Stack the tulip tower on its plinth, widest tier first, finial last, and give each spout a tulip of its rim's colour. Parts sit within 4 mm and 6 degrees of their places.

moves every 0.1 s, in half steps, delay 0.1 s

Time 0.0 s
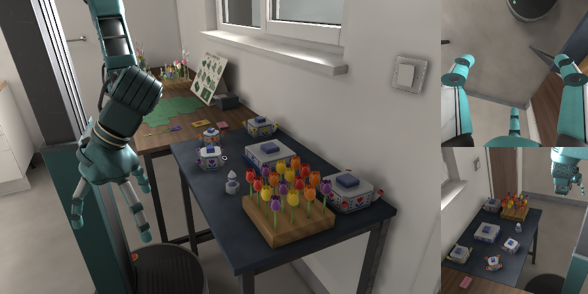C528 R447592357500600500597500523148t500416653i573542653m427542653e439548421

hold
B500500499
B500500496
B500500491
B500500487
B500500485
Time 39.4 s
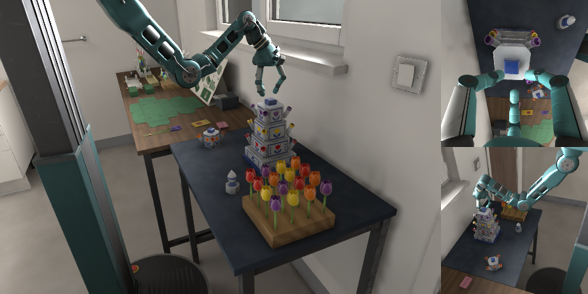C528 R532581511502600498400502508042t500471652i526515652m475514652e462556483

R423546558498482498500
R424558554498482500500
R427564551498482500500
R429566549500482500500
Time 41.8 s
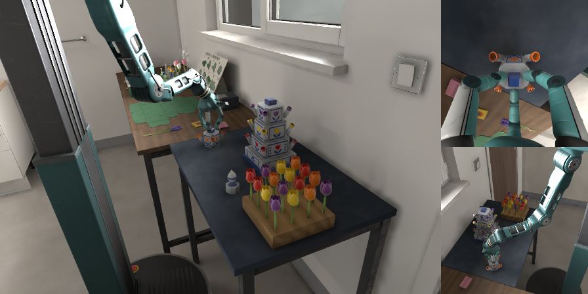C528 R479634548500600500408500460032t500477652i522512652m478512652e435565482

Rt500499500i496498500m503498500
Rt500499500i501500500m503498501
R498502500m503498501
Rm504498500
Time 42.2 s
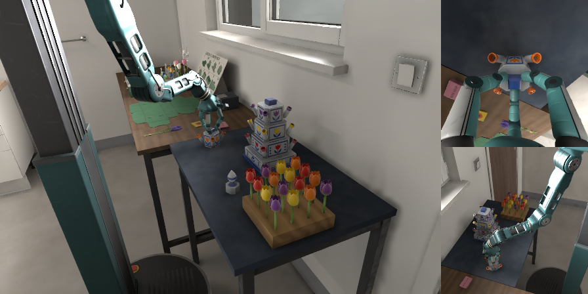C528 R479634548500600500408500460028t500477653i520511652m482511652e435565482

Rm505497500
hold
Rt500503499i497498499m503498498
R502500498t500510496i489494495m510494494
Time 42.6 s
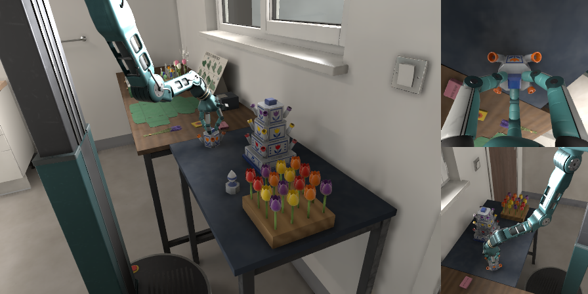C528 R478634548500600500408500460027t500477653i521512652m485509653e435565482

R502488498t500515493i482490491m517490489
R502470498t500511496i487493494m513493493
R511442494500504500500t500511496i487493494m513493493
R523418486498508500500t500510496i488493494m511494494
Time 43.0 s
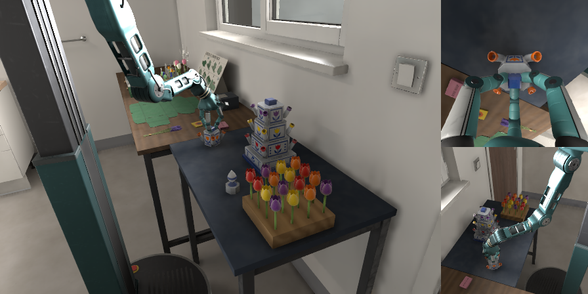C528 R479630548500600500408500461021t500480652i518510651m487508651e435566481

R538410478496512499500t500511495i486492493m513492493
R551410472494516499500t500513493i484491491m515491491
R558412467496516499500t500515493i482490490m517490490
R560416467496516499500
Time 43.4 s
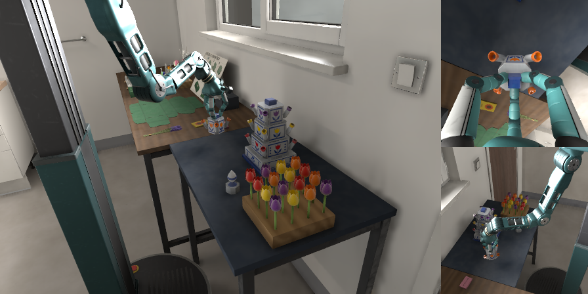C528 R488611543500600498405500470021t500480652i518510651m487508651e439565483

R560418467496516499500t500514493
R562416466498518500500m516491490
R563418464498518500500
R565420462498516500500
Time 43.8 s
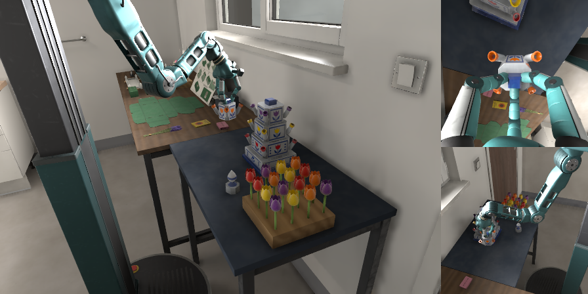C528 R501593535500600496401499483021t500480652i518510651m487507651e448561487

R565422460500516500500
R564422458500516500500
R564424454500516500500
R565430450502516498500
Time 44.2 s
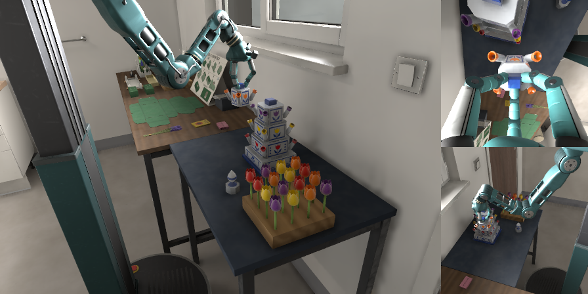C528 R516576526499600496400499495020t500480652i518510651m487507651e460554490

R566438442502516498500
R567450436502516498500
R566474434502516498500
R562494435502516498500
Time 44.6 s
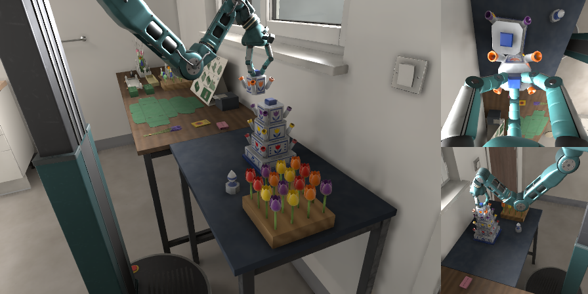C528 R529565515500600498400500506020t500480652i518510651m487507651e469549488

R544508453502512500500
R525510472502508500500
R510506488
hold
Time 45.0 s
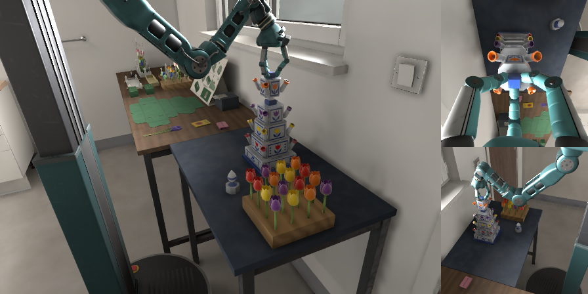C528 R539565504499600500401499515020t500480652i518510651m487507651e475548483

hold
hold
R497508504498498498500
R497516506
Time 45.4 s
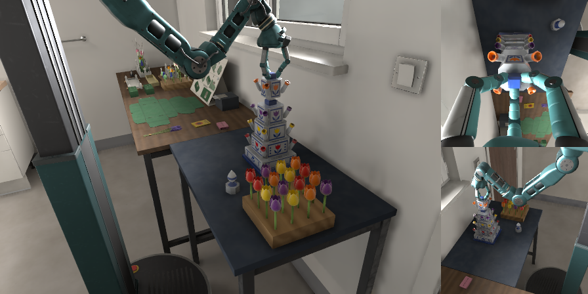C528 R539566504500600500401500515020t500480652i518510651m487507651e474548482

R497520504
R498520502
R498518500
R498516500i482490490m515491491
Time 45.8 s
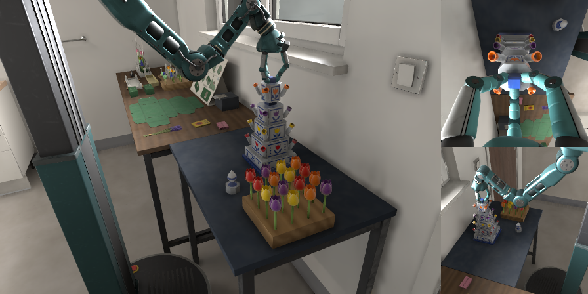C528 R539571505501600500401501515020t500480652i518510651m487507651e472550482

R500514500
R500512500
hold
hold
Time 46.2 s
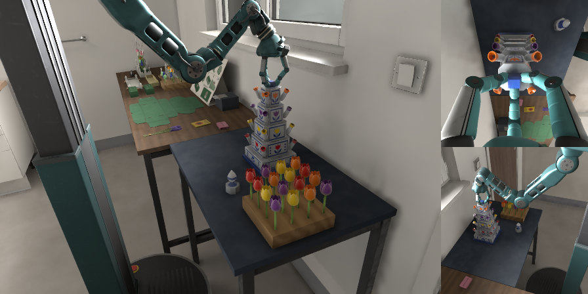C528 R539574505501600500401501515021t500480652i518510651m487507651e471551482

hold
R500500500t500507497i490495496m508496496
Rt500501500i499500500m501500500
Rt500499500i501500500m499500500
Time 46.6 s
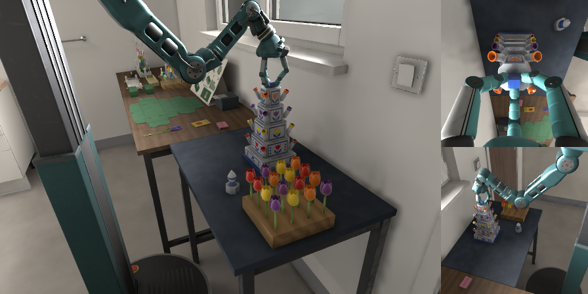C528 R538574505501600500401501515021t500480652i518510651m487508651e471551481

Rt500499500i501501500m499501500
R500502498t500498499i502501499m498501499
Rt500498500i502501500
Rt500497500i502501500m498501500
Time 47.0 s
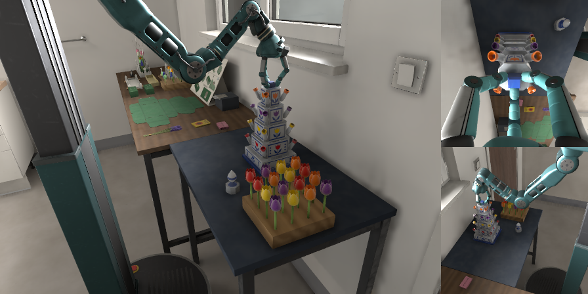C528 R538574505501600500401501515026t500478652i520512651m485509651e471551481

hold
R500492500t500493500i504503500m493504501
R500480500t500492501i505503501m492505501
R499464496500502500500t500496501i504502501
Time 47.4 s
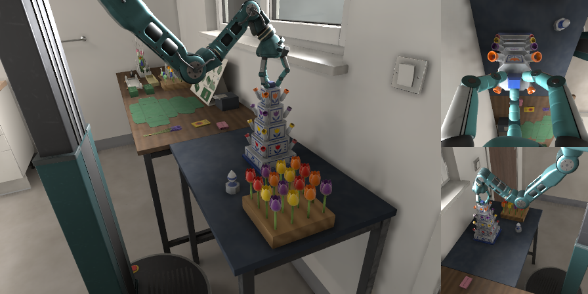C528 R538573504501600500401501515031t500474652i522513651m483510651e471551481

R492452488502506502500i501501501m495503501
R480460472504514503500
R469484456503524505500t500501500
R459512442503530507500
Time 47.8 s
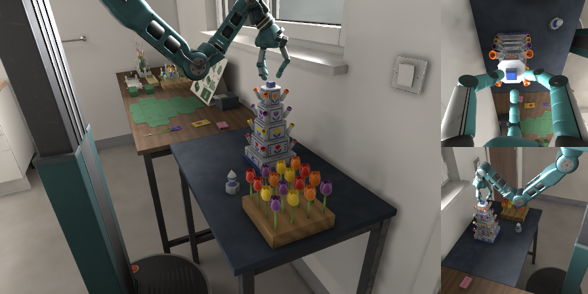C528 R535564500500600501403499522042t500470653i525515652m475514653e473550481

R456532436503534507500
R454548434503536507500
R456560438503538507500
R457572444503538507500
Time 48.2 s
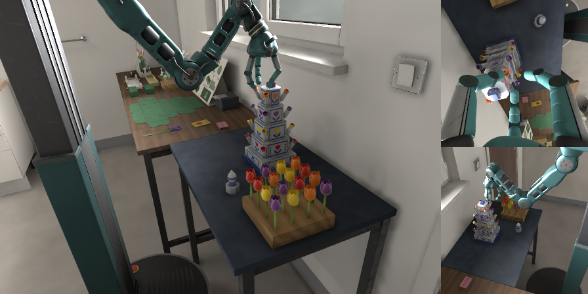C528 R525572486496600505412494547042t500471653i525514652m475515653e464558472

R456580448503536507500
R457584452501536504500
R459586455500536502500
R459588455498536502500
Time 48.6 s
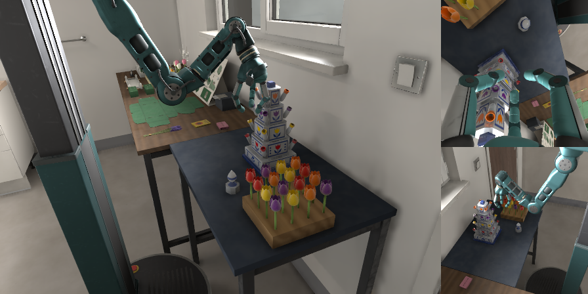C528 R517588477494599509426490567042t500471653i525514652m475515653e454564467

R459590457496536501500
R461590457494536499500
R463590457492536499500
R464588460490534496500
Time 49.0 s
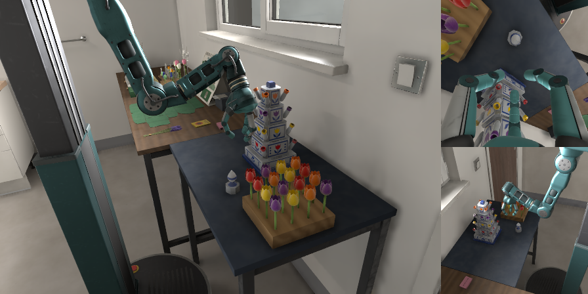C528 R507610466496600507451492587042t500471653i525514652m475515653e438569460

R466584462490530496500
R471568469490524496500
R481546479492516497500
R491524490496510497500
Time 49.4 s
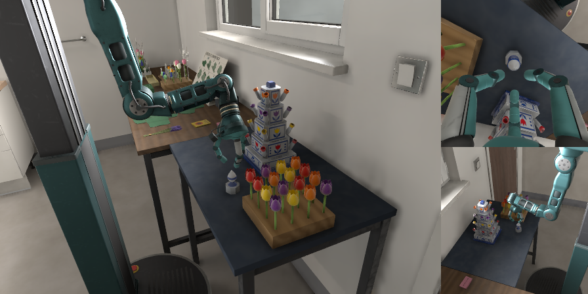C528 R500627458499600501470499595042t500471653i525514652m475515653e431570459

R496508497
hold
R500500500
hold
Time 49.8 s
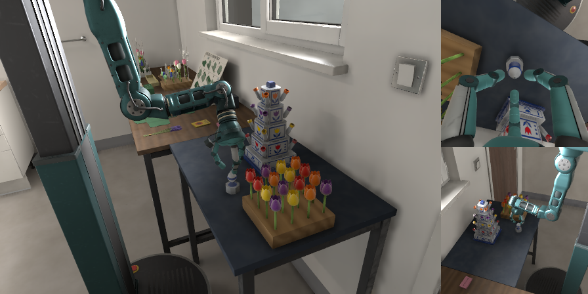C528 R500629457500600500473500596042t500471653i525514652m475515653e430570458

R500506500
R502520500
R502532500
R500538500
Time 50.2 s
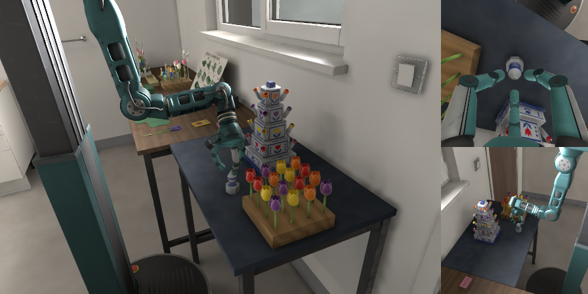C528 R500631457500600500473500596042t500471653i525514652m475515653e431570458

R500538500t500505500i496498500m505497500
R500530500500498500500
R500518500t500505500i496498500
R500508500500500500500t500505500i496497500m505497500
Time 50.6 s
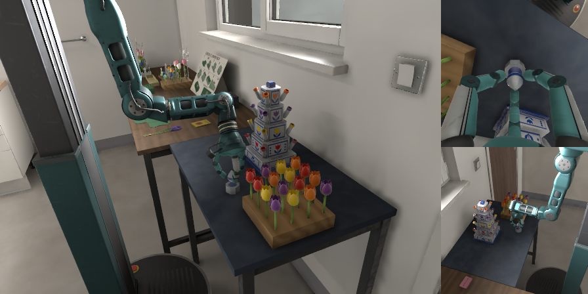C528 R500638457500600500472500596036t500474653i523513652m478513653e432570459

Rt500505500i496498500m505497500
Rt500505500i496497500m505497500
Rt500502499i498499499m503499499
Rt500505498i493496497m506496497
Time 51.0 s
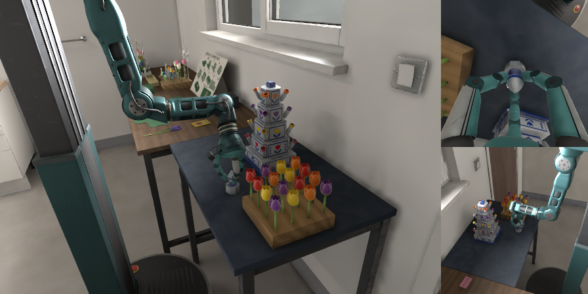C528 R500639457500600500472500596028t500479653i520512653m481511653e432570459

Rt500507496i491495495m509495494
R500492500t500507497m509495495
R500478500
R501454504502496500500
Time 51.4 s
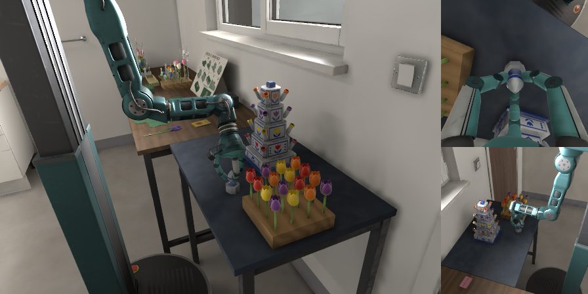C528 R500639457500600500472500596026t500479652i519511652m482510652e432570459

R506426513504492501500
R512408522506484501500
R519402532510474502500
R522400538510468502500
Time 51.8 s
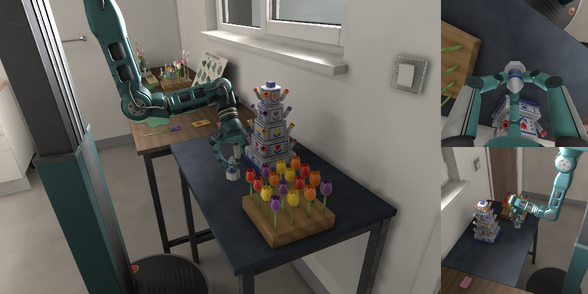C528 R501624460500600503466497594026t500479652i519511652m482510652e431570459

R526400541510466502500
R528402541508466499500
R527402543505464497500
R527402545503464496500
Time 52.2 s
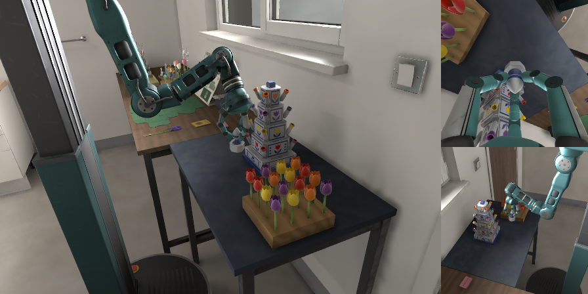C528 R506602469498600509443491582026t500479652i519511652m482510652e439569461

R529404545501464494500
R531406546499464494500
R531406548497462491500
R535408548497464491500
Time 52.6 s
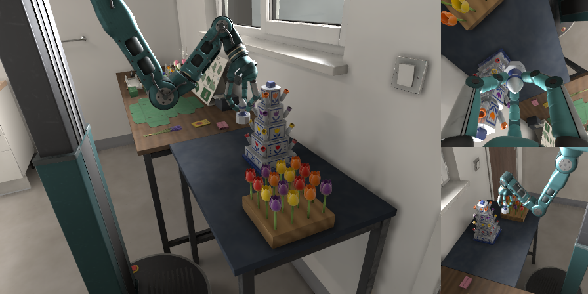C528 R514578480500600509420495560026t500479652i519511652m482510652e455563469

R540412549495466491500
R548418553493466491500
R558422554493468495500
R564440555494470499500
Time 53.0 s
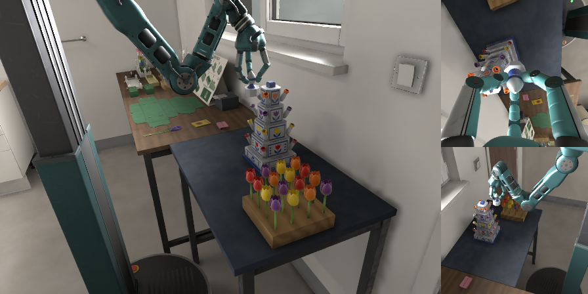C528 R522562490505600506408502540026t500479652i519511652m482510652e466556476

R569466558493470503500
R560492551495474507500
R543508536497482506500
R523510518500490502500
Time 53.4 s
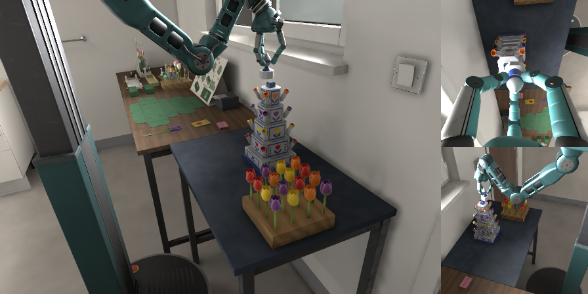C528 R536553501501600501402501519026t500479652i519511652m482510652e478544484

R507506507
hold
hold
hold
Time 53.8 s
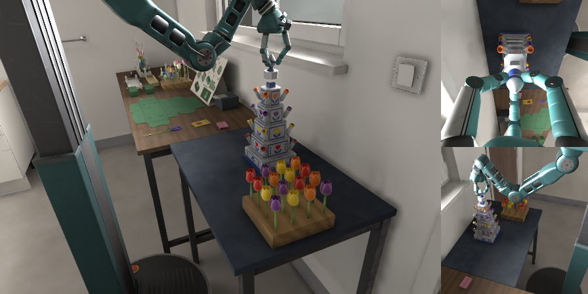C528 R539555504500600501401500514026t500479652i519511652m482510652e479543485

R500510498498502500500
R500518498
R500522500
R500520500
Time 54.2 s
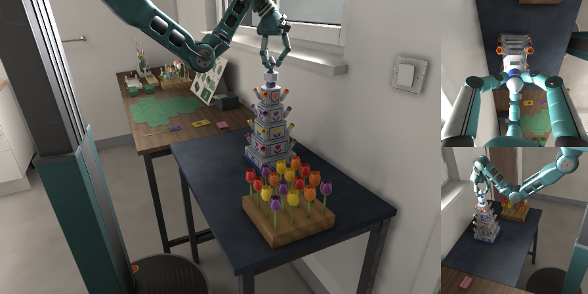C528 R539557504500600500401500515026t500479652i519511652m482510652e478544484

R498518500
R500518500m508496497
R500514500
R500510500
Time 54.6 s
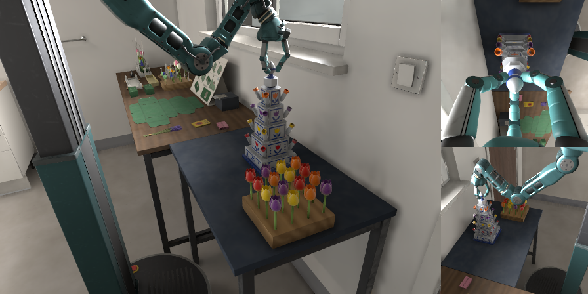C528 R539562504500600500401500515026t500479652i519511652m482510652e476546484

R500506500
hold
hold
Rt500505498i494496498m506497498
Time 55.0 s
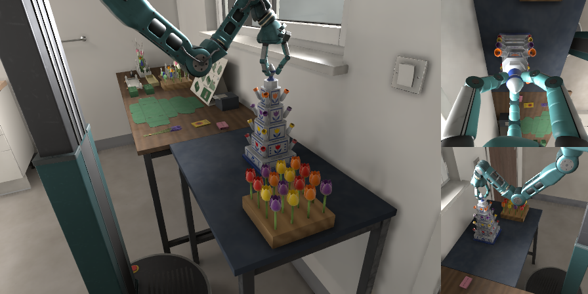C528 R539563504500600500401500515026t500479652i519511652m482511652e476546483

Rt500502499i498499499m502499499
Rt500499500i501500500m499500500
Rt500499500i501501500m499501500
Rt500498500i502501500m498501500
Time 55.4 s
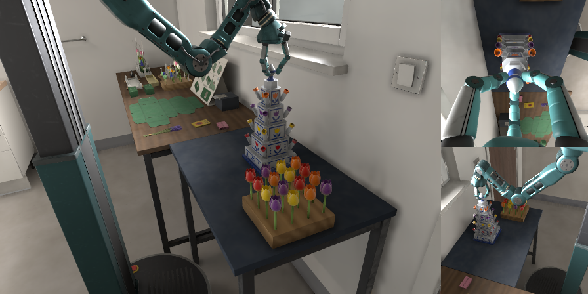C528 R539563504500600500401500515028t500479652i520512652m481511653e476546483

Rt500497500i502501500m498501500
Ri502501500m498501500
Rt500497500m498501500
R500498500t500497500m498501500
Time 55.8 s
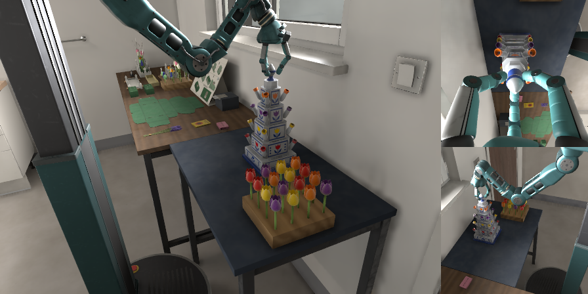C528 R539563504500600500401500515034t500475652i523513652m479512653e476546483

R500486500i501501500m497501500
R500470498t500498500
R497450493
R494438487500502500500
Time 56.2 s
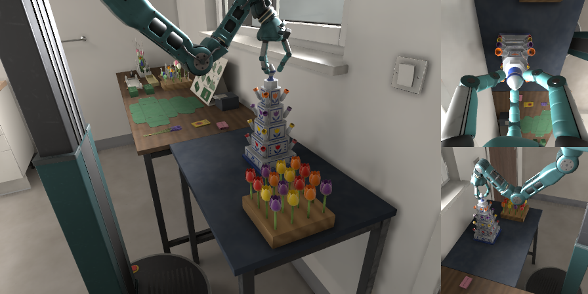C528 R539560504500600500401500515038t500473652i523514652m477514653e477545484

R486452463502508498500
R476478437505512497500
R473512418507514497500
R475538409507516495500
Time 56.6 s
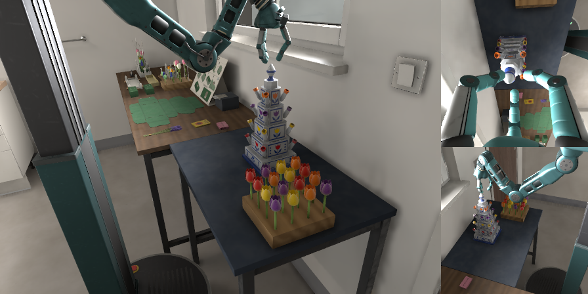C528 R535550494503600502402502521039t500472653i524514652m476514653e478546479

R477554405505518493500
R479562409505518493500
R478566413505518495500
R478566415503518492500
